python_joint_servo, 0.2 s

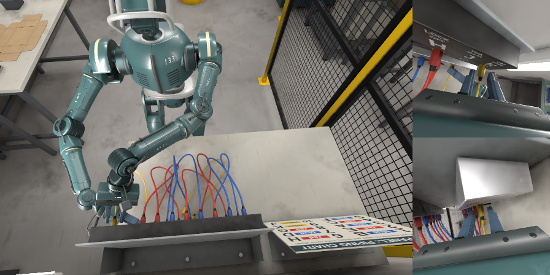R joints 70 29 -78 55 138 -40 3, 676 -86 73, 41 82 -40, 2 -45 -89, 28. L joints 90 -10 -65 42 59 -68 58, 671 -118 227, 55 -34 -76, 2 -91 42, 28. Torso joints 377. Base. Camera 785 173 887, -49 1 -87, 7 100 -2
right.servo_j([1.215, 0.508, -1.361, 0.953, 2.401, -0.695, 0.054])
right.gripper.move(0.028)
left.servo_j([1.564, -0.169, -1.132, 0.735, 1.026, -1.183, 1.012])
left.gripper.move(0.028)
torso.move(0.377)
base.move(0.000, 0.000, 0.000)

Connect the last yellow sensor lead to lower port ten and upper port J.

right.servo_j([1.210, 0.593, -1.357, 1.050, 2.392, -0.691, 0.079])
left.servo_j([1.562, -0.117, -1.129, 0.855, 1.019, -1.236, 1.069])
